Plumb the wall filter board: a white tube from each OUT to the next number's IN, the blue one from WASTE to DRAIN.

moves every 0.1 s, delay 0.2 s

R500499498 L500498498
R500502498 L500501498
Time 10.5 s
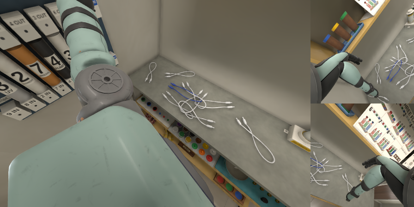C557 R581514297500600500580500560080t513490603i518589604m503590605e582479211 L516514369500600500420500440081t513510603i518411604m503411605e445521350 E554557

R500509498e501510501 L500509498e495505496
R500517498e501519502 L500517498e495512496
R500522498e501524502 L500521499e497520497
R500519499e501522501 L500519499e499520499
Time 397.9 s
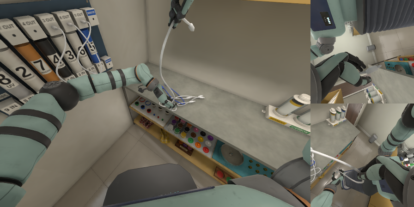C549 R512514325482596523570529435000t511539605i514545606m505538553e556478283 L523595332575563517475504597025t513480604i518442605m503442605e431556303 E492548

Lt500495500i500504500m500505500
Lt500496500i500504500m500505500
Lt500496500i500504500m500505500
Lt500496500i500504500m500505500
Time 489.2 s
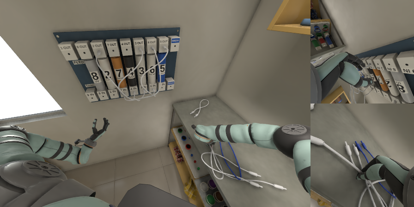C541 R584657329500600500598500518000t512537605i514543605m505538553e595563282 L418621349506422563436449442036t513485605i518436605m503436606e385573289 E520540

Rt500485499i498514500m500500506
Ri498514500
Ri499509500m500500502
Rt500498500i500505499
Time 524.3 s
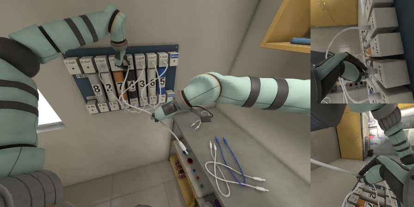C535 R503570321471579553412500453000t508535604i515537604m506538553e598528276 L466537388532557576553423535004t512468604i518450606m503453606e419513311 E520534

R502519513505501503500 Lm500497500
R502519513505501503500 Lt500501500i500499500
R502519513505500502500 Li500501500
R502517512505500502500 Li500501500
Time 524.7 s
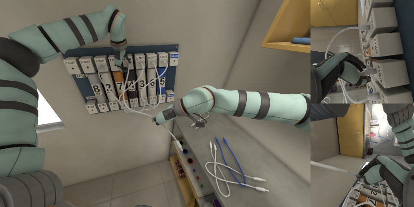C535 R503579328468574559412500453000t508535604i515537604m506538553e599536278 L465537388532557576553423535025t513479604i518441605m503442605e418513311 E520534

R502515510504500502500 L500497497
R502509507503500501500 L496490487499501502500
R501504503502500501500 L492482476498503504500
R500501499 L492478467498503504500
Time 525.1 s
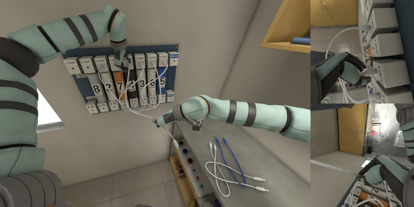C535 R504587335466569564412500453000t508535604i515537603m506538553e598545280 L465536388532557576553423535025t513480605i518442605m503442605e418512311 E520534

L496479460497502503500
L502483454498501503500
R501499499 L507486451498501502500
L510489453498501502500
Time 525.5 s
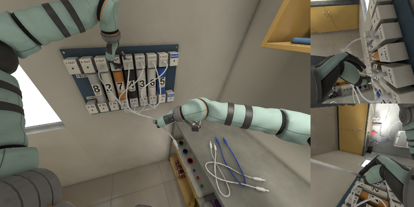C535 R504589336465568565412500453000t508535604i515537603m506538553e598546280 L462529375532561573558427536025t513480605i518442605m503442605e413508304 E520534

L510491459498501502500
L507494471
L504496483
L503497491
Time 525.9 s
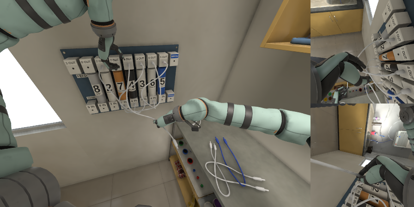C535 R504589336465568565412500453000t508535604i515537603m506538553e598547280 L466524355531563571561429536025t513480605i518442605m503442605e409505299 E520534

hold
hold
hold
Rt507522490i504482489m500499501
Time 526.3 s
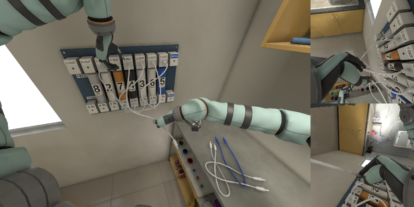C535 R504589336465568565412500453000t508535604i515537603m506538553e598547280 L467524351531563571561429537025t513480605i518442605m503442605e409504297 E520534

Rt505505497i500499498m500499504
Rt504484501i498521502m500498507
Rt505477501i498529502m500500505
Rt505475501i498532502m500500505
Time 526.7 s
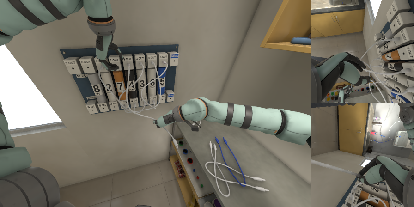C535 R504589336465568565412500453000t509533603i515540603m506537556e598547280 L467524351531563571561429537025t513480605i518442605m503442605e409504297 E520534

Rt501486500i499515500m500500504
Rt500495500i500504500
hold
Rt500501500
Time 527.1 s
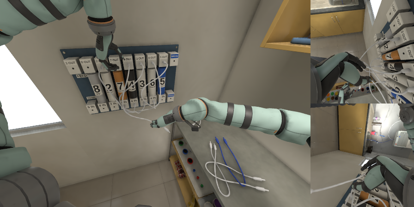C535 R504589336465568565412500453028t513511604i513568605m506536561e598547280 L467524351531563571561429537025t513480605i518442605m503442605e409504297 E520534

Ri500499500
R502495495t500496500i500504500
R506488488t500495500
R508484484 L501498497
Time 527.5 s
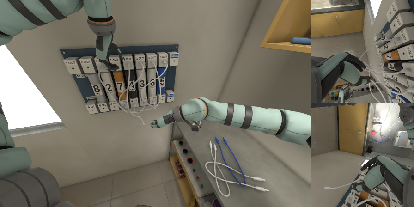C535 R504589336465568565412500453027t513512605i513567606m506536562e598547280 L467524351531563571561429537025t513480605i518442605m503442605e409504297 E520534

R509483483
R510483483
R512483483
R515485485
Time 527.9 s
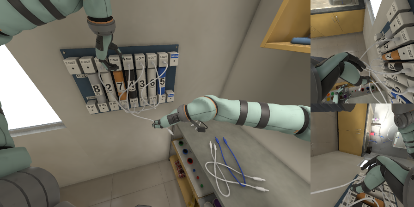C535 R507582330465567565412500453034t513507605i513571606m506536562e603541277 L467524351531563571561429537025t513480605i518442605m503442605e409504297 E520534

R520489489
R528492492
R536495494
R540497495
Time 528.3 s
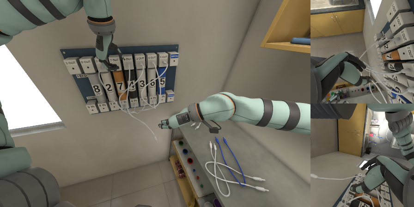C535 R515577325465567565412500453034t513507605i513571606m506536562e610538271 L467524351531563571561429537025t513480605i518442605m503442605e409504298 E520534

R542497496
R542497496500501500500
R541497496
R541497496
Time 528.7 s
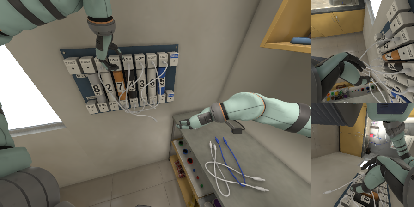C535 R533576323465567565412500453034t513507605i513571606m506536562e620542260 L467524351531563571561429537025t513480605i518442605m503442605e409504298 E520534

R541497496
R531498497
R514499498 L500499499
hold
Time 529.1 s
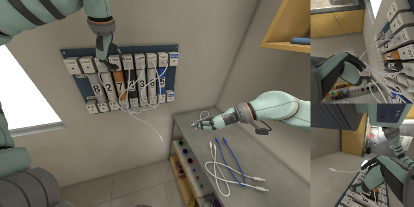C535 R551575322466567566411500454034t513507605i513571606m506536562e628544248 L467524351531563571561429537025t513480605i518442605m503442605e409504298 E520534

hold
hold
hold
hold
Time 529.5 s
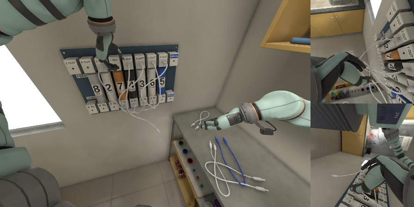C535 R553575322466567565411500453034t513507605i513571606m506536562e629544246 L467524351531564571561429537025t513480605i518442605m503442605e409504298 E520534

R499498499
hold
hold
hold
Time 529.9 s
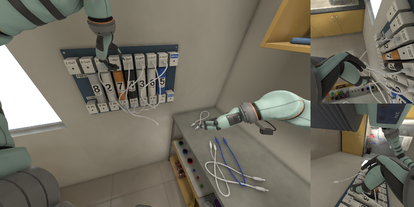C535 R552575322466567565411500453034t513507605i513571606m506536562e629544247 L467524351531563571561429537025t513480605i518442605m503442605e409504298 E520534

hold
hold
hold
hold
